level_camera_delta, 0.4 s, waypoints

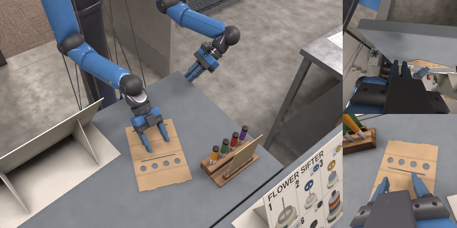R -25 917 605, 39 76 -51, -80 0 -61, 63. L 93 883 903, -67 64 -37, 48 0 -88, 12. Base. Camera 1853, 2 78 63, 100 -2 0

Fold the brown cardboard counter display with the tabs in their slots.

R498518509 L500500500500500500500 B500500500
